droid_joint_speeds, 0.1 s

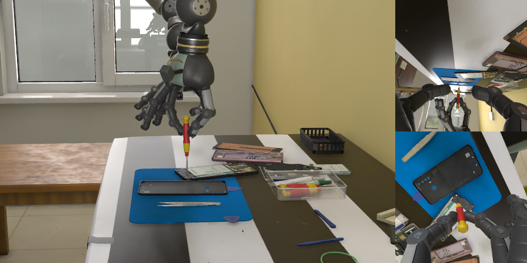R joints 90 3 -113 108 -64 -3 42, 350 44 807, -7 4 -100, -88 47 8, 6, tips 0 -13 144, 23 78 145, 0 10 146, -23 78 145. L joints 73 82 -115 112 -31 24 -64, 348 270 788, 0 -71 -71, 100 0 0, 29, tips 0 24 129, 23 -102 129, 0 -23 131, -23 -103 129. Torso joints 724. Base. Camera 321 -1054 1051, 4 97 -22, 100 -4 0

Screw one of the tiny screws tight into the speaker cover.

[0.19, -0.26, -0.19, -0.11, 0.08, 0.30, -1.99, 1.00, 0.000, 0.000, 0.000, 0.000, 0.000, 0.000, 0.000, 0.000, 0.000, 0.000, 0.000, 0.000, 0.00, 0.00, 0.00, 0.00, 0.00, 0.00, 0.00, 0.77, 0.000, 0.000, 0.000, 0.000, 0.000, 0.000, 0.000, 0.000, 0.000, 0.000, 0.000, 0.000, 0.000, 0.000, 0.000, 0.00]
